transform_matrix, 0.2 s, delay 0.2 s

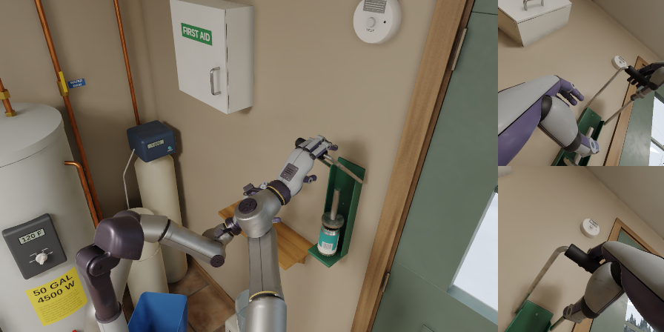R 510 -227 1499, 91 -29 -31, 29 -10 95, 84, tips 17 1 137, 27 102 138, 5 102 138, -16 102 134. L 521 -106 1297, 29 -93 23, -66 -37 -65, 84, tips 17 -1 137, 27 -101 138, 6 -102 138, -16 -102 134. Camera -270 -483 1988, 72 44 -53, 52 -86 0
right matrix: 0.311 0.289 0.906 0.510 0.950 -0.104 -0.293 -0.227 0.009 0.952 -0.307 1.499; gripper: 0.084; thumb: 0.017 0.001 0.137; index: 0.027 0.102 0.138; middle: 0.005 0.102 0.138; ring: -0.016 0.102 0.134
left matrix: -0.691 -0.664 0.285 0.521 -0.030 -0.368 -0.929 -0.106 0.722 -0.651 0.234 1.297; gripper: 0.084; thumb: 0.017 -0.001 0.137; index: 0.027 -0.101 0.138; middle: 0.006 -0.102 0.138; ring: -0.016 -0.102 0.134

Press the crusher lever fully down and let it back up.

right matrix: 0.310 0.332 0.891 0.487 0.951 -0.111 -0.290 -0.219 0.003 0.937 -0.350 1.462; gripper: 0.081; index: 0.026 0.095 0.139; ring: -0.017 0.103 0.134
left matrix: -0.817 -0.575 0.030 0.521 0.090 -0.179 -0.980 -0.104 0.569 -0.798 0.198 1.362; thumb: 0.016 -0.001 0.137; middle: 0.005 -0.101 0.138
